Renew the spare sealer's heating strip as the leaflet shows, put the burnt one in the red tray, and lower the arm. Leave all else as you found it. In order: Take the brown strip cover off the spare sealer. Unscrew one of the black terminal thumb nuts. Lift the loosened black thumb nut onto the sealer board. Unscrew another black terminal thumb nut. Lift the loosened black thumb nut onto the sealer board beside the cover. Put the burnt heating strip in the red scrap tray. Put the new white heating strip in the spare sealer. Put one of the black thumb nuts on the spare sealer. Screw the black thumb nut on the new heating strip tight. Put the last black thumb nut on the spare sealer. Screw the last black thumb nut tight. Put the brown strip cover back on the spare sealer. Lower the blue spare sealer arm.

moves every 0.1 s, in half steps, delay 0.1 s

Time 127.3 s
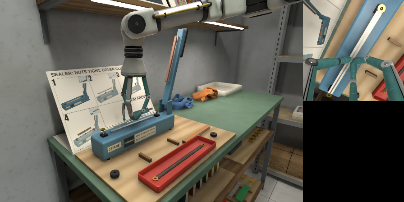C517 R486563399498600499569500428002t500487698i504502699m496502699e576469387

R501518497
R501522497i487493494
hold
Rm512493495
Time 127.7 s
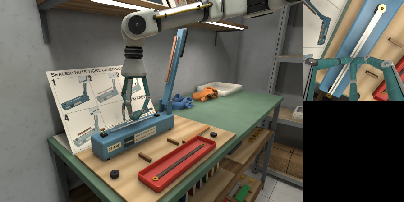C517 R486563400497600499569501428001t500488697i504502698m496502698e576470387

hold
hold
hold
hold
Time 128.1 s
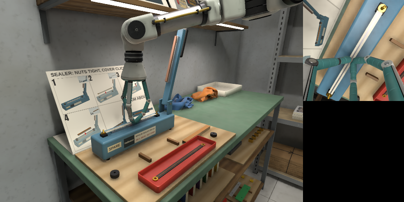C517 R486566400498600498569500428001t500488698i504502699m496502698e576471387

Rt500503499i494497497m505498497
Rt500495501i506505500m493505500
Rt500490501i515510501m485509501
Rt500489502i515510502m485509502
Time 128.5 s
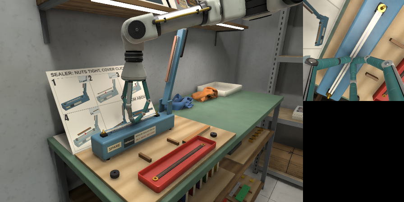C517 R486566399498600499569500428003t500487698i505502698m495502698e576471387

Rt500493501i511506501m490506501
Rt500498500i504502500
hold
R501494497
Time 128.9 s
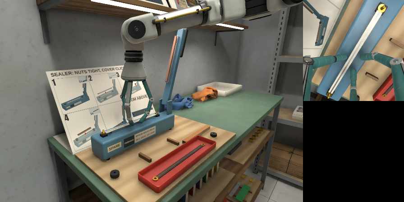C517 R486566399498600499569500428034t500476699i520512699m480512699e576471387

R507476497
R519460498500504500500e519480505
R554460503499514498500e550478509
R592476506500524496500e581480511
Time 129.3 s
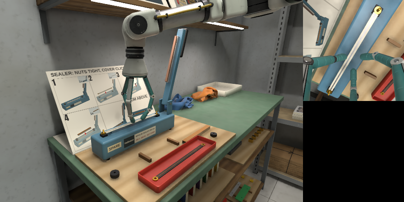C517 R488562400498600499568500427034t500476699i520512699m480512699e578469388

R620496512499530494500
R633508511501534493500
R633520511501536493500
R633528511501536493500
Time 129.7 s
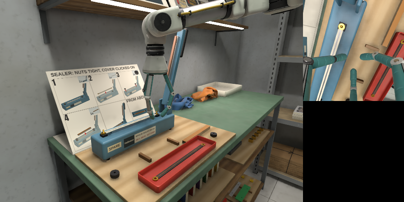C517 R507562402501600499554499416034t500476699i520512699m480512699e593467390

R630536510501536493500
R632540509503536492500
R630540510503536492500
R630540510503534492500
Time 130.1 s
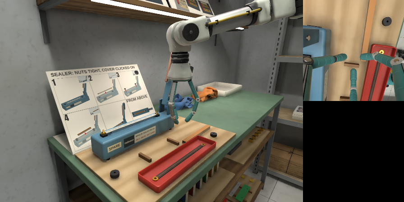C517 R530568405504600500535498406034t500476699i520512699m480512699e612470389

R629542508503534492500e588512476
R625540508503534492500e584510473
R607534507504530494500e574504475
R587528504502524495500
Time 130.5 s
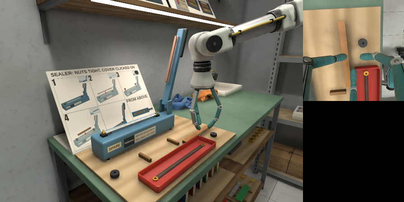C517 R554576407509600500513499401034t500476699i520512699m480512699e631472383

R554516503503516497500
hold
hold
hold
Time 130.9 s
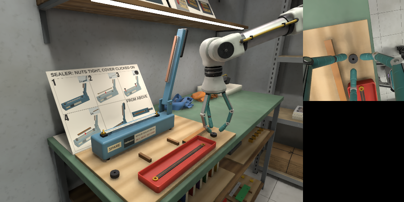C517 R561578408510599501507500400034t500476699i520512699m480512699e635472382

hold
R501510497t500501500i498499500m502499500
R501520497t500505499i493496498m507496498
R501528497t500501500i499499500m501499500
R499526498t500505499i494497498m506497498
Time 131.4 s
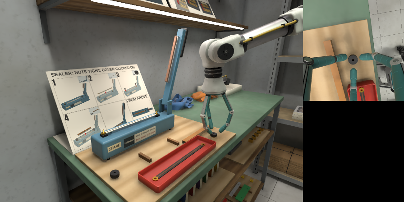C517 R561581408511599501506500400026t500479699i516510699m484509698e635473382

Rt500499501i503501501m497502501
Ri502501501
R500500496
hold
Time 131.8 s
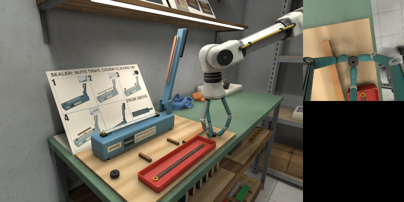C517 R561584408511599501506500400028t500479699i517510699m483510699e634474382

hold
Rt500505500i496498500m504498500
hold
Rt500505500i495498500m504498500
Rt500505500i496497500m504498500
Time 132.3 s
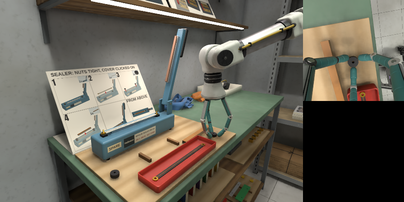C517 R561584408511599501507500400023t500483700i515509700m484509699e634474382

Rt500501500i500499500m504498500
Rt500503499i496497499m503498499
Rt500508497i490494496m508494497
Rt500512496i484492494m512492495
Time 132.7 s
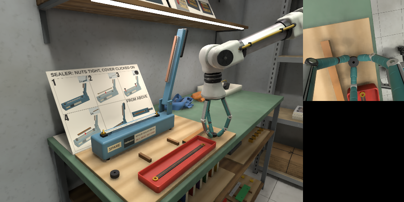C517 R561584408511599501507500400020t500484700i515508700m486509700e634474382

R499492498t500509497i488494495m510494496
R499482498i490493496m510494496
R499474498
R501470497
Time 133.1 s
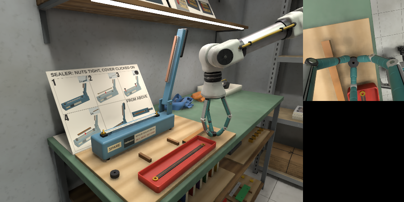C517 R561583408510599501506500400018t500485699i513508699m486508699e634474382

R500474496
R499482498
R499490498
hold
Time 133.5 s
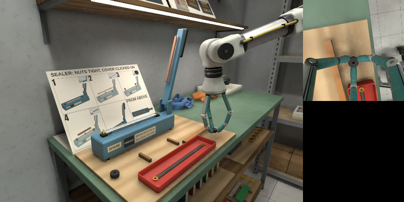C517 R561579408510599501507500400018t500485699i513508699m486508699e635473382

hold
R474486496500490500500
R445474498500480500500
R408458498500470500500
R383450500500462500500e409482530
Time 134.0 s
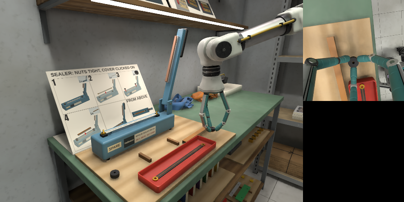C517 R558577408510599501511500401018t500485699i513508699m486508699e633472383

R369444499501456502500e400476530
R367442498501454502500e389474526
R366442501501454502500e391476520
R365442505500454500500e383474515
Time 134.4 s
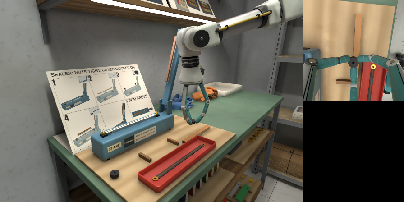C517 R537569408510599503534500406018t500485699i513508699m486508699e616469388

R366452518500454500500
R373460533500454500500
R392474542501460502500
R417486544503468501500
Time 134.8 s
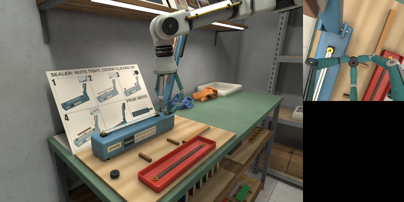C517 R514561411509599505558499419018t500485699i513508699m486508699e595465390

R451494532
Ri491492496m510493496
hold
hold
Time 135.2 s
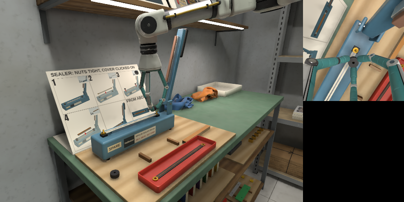C517 R503560418508599507569500428018t500485699i513508699m486508699e584466389

hold
R509500505500498500500
R514500512
R520502516
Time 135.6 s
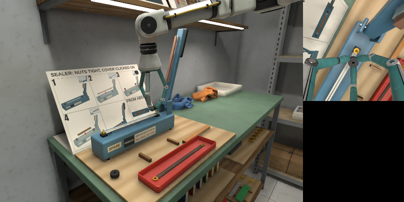C517 R504560418507599507570500428018t500485699i513507699m487508699e585466389

R518500516
R514500512
R509500507
R505502502t500510497i489493496m510492496
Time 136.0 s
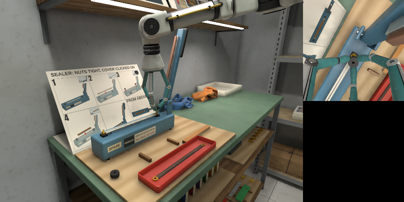C517 R506561421507599507570500428018t500485699i513507699m487508699e587467389

R504504500
hold
R501502497i489492496
R498502496
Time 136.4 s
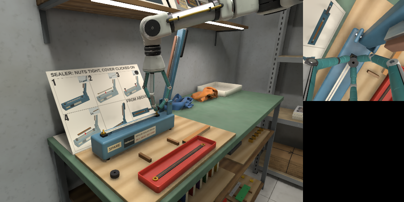C517 R507561422507599507570500428018t500485699i513508699m486508699e587467389

R498502496
R500504496
R501506497e496500500
hold
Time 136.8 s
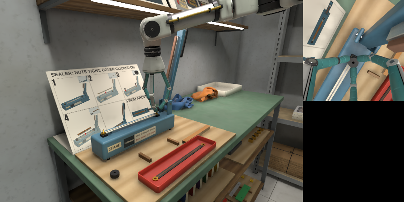C517 R507562422507599507570500428018t500485699i513508699m486508699e587467389

Rt500511496m512492495
hold
R500498496
hold
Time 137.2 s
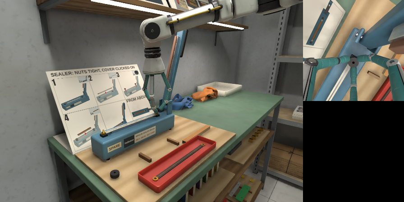C517 R507563422507599507570500428018t500485699i513508699m487508699e587467389

Rt500510497i488491495
hold
R501502497
R501504497
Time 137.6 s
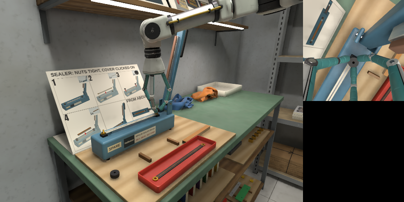C517 R507563422507599507570500428018t500485699i513508699m487508699e587467389

R501506497
R501504497501518502500t500509497i490493496m509492496
R500502496503546503500
R498500494512574502500m508493496
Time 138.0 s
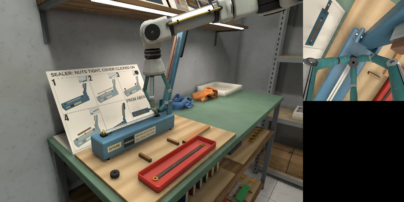C517 R507564422508599507568500427018t500485699i513508699m487508699e587468389

R495500493523590497500m509492496e468498496
R495500493527604497500t500511497i487493496m510491496e465494495
R495498493526620504500t500513496i486492494m511490495
R498498496523632512500i484492494m512490495
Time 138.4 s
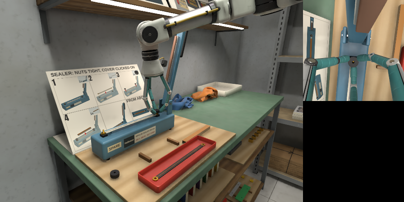C517 R507565422513598512527509404018t500484699i514507699m487508698e583467389

R499498498523638518500m511490496
R501498497523640518500i485493495e496508500
R501498497524642520500
R501498497522642521500e500502500
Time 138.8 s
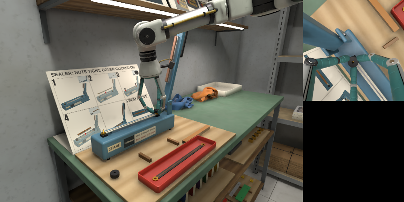C517 R507565422515598514442521421018t500484699i513507699m487508698e582468389

R501498497522642521500
R501498497522642521500
R501498497524642520500i488492496m513489495e500506500
R501498497524642520500
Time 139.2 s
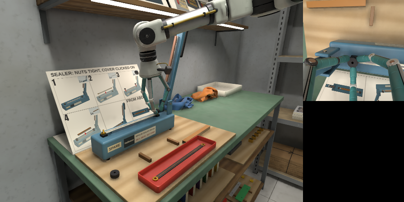C517 R507565422515598514403517482018t500484699i512507698m486507699e582469389

R501498497524640520500
R501498497522640521500e498506501
R501498497522642521500m514489493
R501498497522642521500
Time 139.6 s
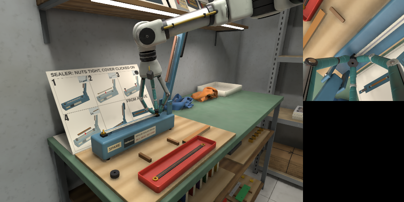C517 R507565422515598514421503561018t500485699i512508698m486507700e582470389

R501498497521642519500
R500498496523642518500e497510499
R500498496524642520500i488489495m515488492
R500498496524640520500e500504500
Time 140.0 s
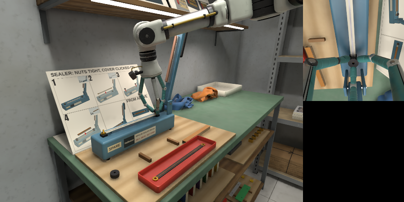C517 R507565422515598514492487599018t500485699i512508699m486508700e583471389

R500498496524640520500
R500498496522642521500
R500498496522642521500e498510501
R500498496518616516500
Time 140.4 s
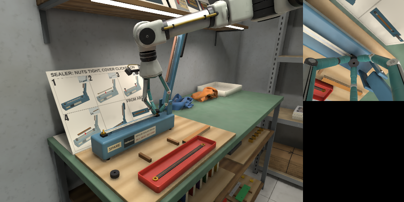C517 R507565422515598514575480563018t500486698i514508699m487509699e583472389

R500498496513572510500
R500498496506534504500t500511497i484490494m512487493
hold
hold
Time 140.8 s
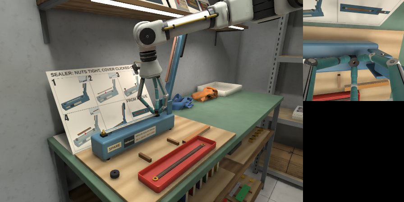C517 R507565422515598514595482526018t500486698i515508700m488509699e583473389

hold
R499496498499494498500t500508498i487492495m509490496
R498494496498484496500t500503500i496497499m503496499
R498492496492444491500t500499500i501500500m499500500
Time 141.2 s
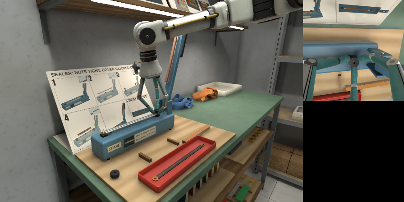C517 R507565422515598514595482525018t500486698i514508700m488509699e583473389

R500488496485404485500t500499500i501500500m499501500e497490499
R501488497481372482500t500498499i502500499m499501499e500488500
R501490497479360481500t500498500i502501500m499501500e500490500
R501496497478356479500t500498500i503502500m498501500e496494500
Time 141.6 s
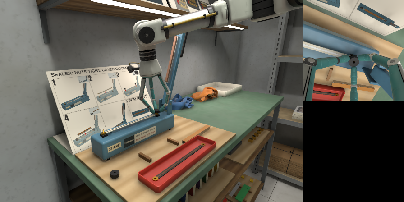C517 R507564422515598514573479565022t500483699i516509700m485510699e583471389

R501498497477354477500i503502500
R499498498478354479500t500498500m498501500
R501496497478354479500t500498500i500500499m498500500e500496500
R501496497478354479500t500498501
